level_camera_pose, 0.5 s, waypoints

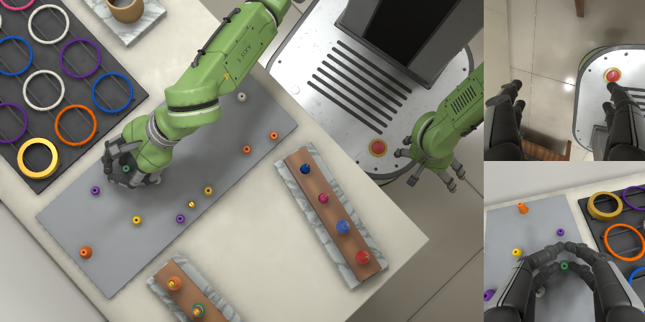R -220 1328 177, -56 77 -30, -48 0 88, 0, tips 18 -6 147, 18 8 147, -18 14 147, -18 -15 147. L 426 1753 246, 18 98 -11, -79 20 57, 126, tips 18 74 147, 18 -74 147, -18 -74 147, -18 74 147. Base. Camera 2146, 0 99 14, 100 0 0
R445832294444577470452500588000t500500500i500500500m500500500r500500500 L607938311518598489421520557126t500500500i500500500m500500500r500500500 B500500500

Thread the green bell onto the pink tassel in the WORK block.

R452825293444577469451500587000t500501498i500496497m500493498r500506498
